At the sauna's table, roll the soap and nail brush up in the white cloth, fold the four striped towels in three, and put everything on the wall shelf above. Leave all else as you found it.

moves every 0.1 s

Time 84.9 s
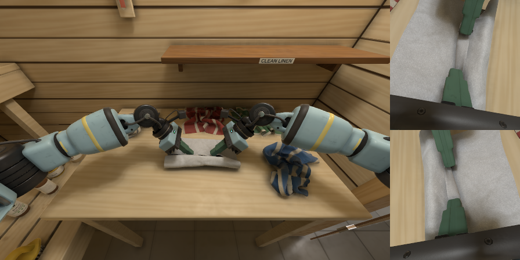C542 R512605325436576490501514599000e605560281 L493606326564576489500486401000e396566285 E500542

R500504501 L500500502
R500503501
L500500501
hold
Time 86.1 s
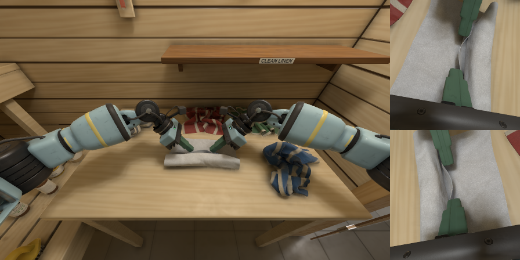C542 R512605330436576489501514599000e603560282 L493604330565576489499486401000e399565286 E500542

R500486501 L500486501
R500484500 L500484500
R500484500 L500485500
R500487500 L500487500
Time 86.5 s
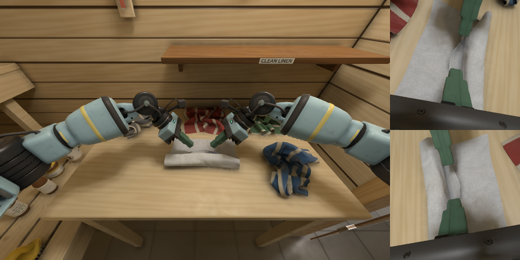C542 R512598330436576490501514599000e603557283 L493598331564576490500487401000e399562287 E500542

R500491498 L500491498
R500493494 L500493494
R500495489 L500495490
R500496486 L500496487
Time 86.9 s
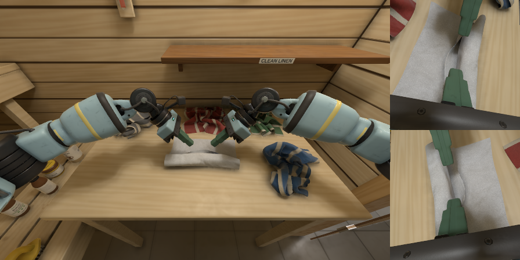C542 R512595328436576490501514599000e605556282 L493595328564576489500487401000e397561286 E500542

R500498487 L500498488
R500499490 L500499490
R500500494
R500501498
